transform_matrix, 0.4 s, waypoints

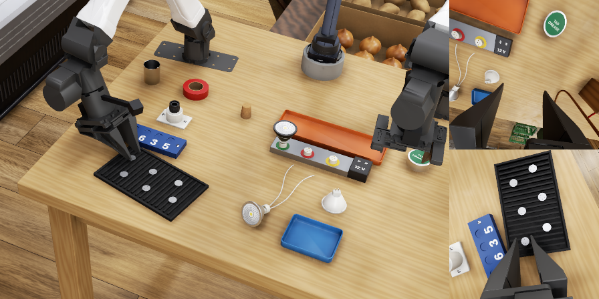R 463 -306 28, 14 40 -91, 95 -32 0, 25. L 389 216 125, 7 -2 -100, 1 100 -2, 75. Camera 1507 140 1054, -72 -18 -67, -28 96 6
right matrix: 0.294 0.946 0.136 0.463 0.856 -0.324 0.402 -0.306 0.425 -0.002 -0.905 0.028; gripper: 0.025
left matrix: -0.998 0.007 0.069 0.389 0.006 1.000 -0.016 0.216 -0.069 -0.015 -0.997 0.125; gripper: 0.075

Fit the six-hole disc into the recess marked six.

right matrix: 0.312 0.943 0.119 0.461 0.846 -0.332 0.417 -0.306 0.432 -0.029 -0.901 0.020
